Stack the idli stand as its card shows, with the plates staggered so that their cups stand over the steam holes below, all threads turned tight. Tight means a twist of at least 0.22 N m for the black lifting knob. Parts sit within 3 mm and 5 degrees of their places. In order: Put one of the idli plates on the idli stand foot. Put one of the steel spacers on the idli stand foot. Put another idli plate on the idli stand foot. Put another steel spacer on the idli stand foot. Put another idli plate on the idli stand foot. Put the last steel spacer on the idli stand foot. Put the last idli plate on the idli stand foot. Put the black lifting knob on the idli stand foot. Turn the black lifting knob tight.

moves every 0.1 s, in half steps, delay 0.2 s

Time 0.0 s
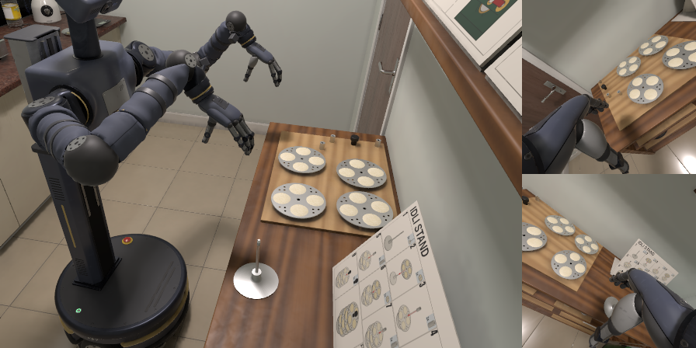C536 R482630470500600500598500478096t515488623i521606624m504606625r487607622l472604602e423604405 L506639596500600500402500522096t515512623i521394624m504394625r487393622l472396602e441645645

hold
Lm500502500
Li498500500m500519499r500511501l500502501
Li496500500m500544485r500542494l502524507
Li495500500m502556462r502564467l506554496
Lm502542456r503552448l507562468
Li498500500m502519468r502523454l504539454
Lr501504475l502512462
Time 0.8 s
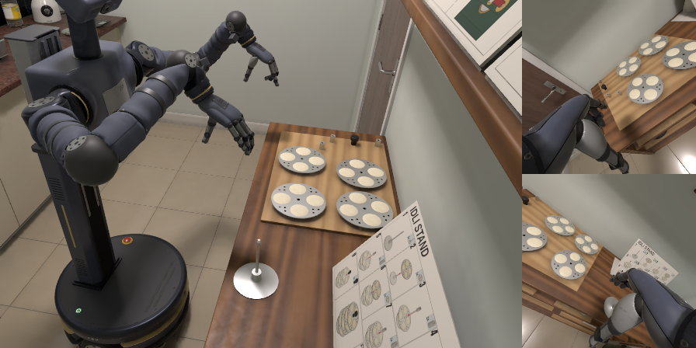C536 R482630470500600500598500478096t515488623i521606624m504606625r487607622l472604602e423604405 L506639596500600500402500522081t515512623i517394624m504438610r488436614l474422609e441645645

Lm500501493
Lm500500495r500500498
Rm500498500 Lr500500498l500500498
Ri498500500m500481499r500489501l500498501
Ri496500500m500456485r500458494l502476507 Lr500500499
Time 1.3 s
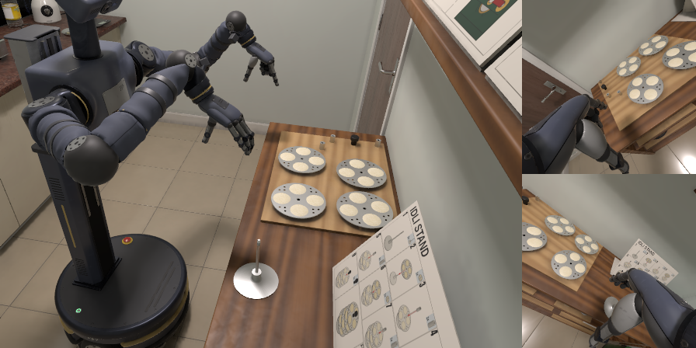C536 R482630470500600500598500478096t515488623i521606624m504606625r487607622l472604602e423604405 L506639596500600500402500522072t515512623i516395624m506456575r490460567l479461561e441645645

Ri495500500m502444462r502436467l506446496
Rm502458456r503448447l507438468
Ri498500500m502481468r502475456l504461454
Rl502488462
Rm500499493
